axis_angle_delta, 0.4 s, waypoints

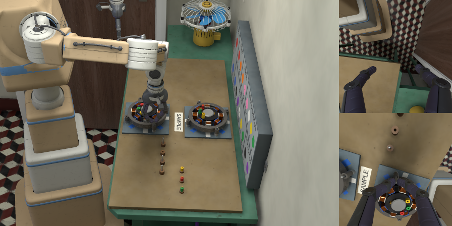R 379 -235 905, -1 1 -100, -100 3 1, 1, tips 0 -7 146, 0 10 147. L 342 272 986, 0 0 -100, 12 99 0, 89, tips 0 53 146, 0 -52 147. Base. Camera 61 -1450 2049, 22 72 -66, 96 -27 3

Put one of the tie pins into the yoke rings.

right position: 0.0 0.0 -1.4; rotation: 0.28 -0.96 -0.06 0.1; gripper: 0.0; thumb: 0.0 0.5 -0.2; index: 0.0 -0.9 -0.3
left position: 0.0 0.0 0.0; rotation: -0.67 0.70 0.24 0.1; gripper: 8.9; thumb: 0.0 0.1 0.0; index: 0.0 0.0 0.0
base: 0.0 0.0 0.0
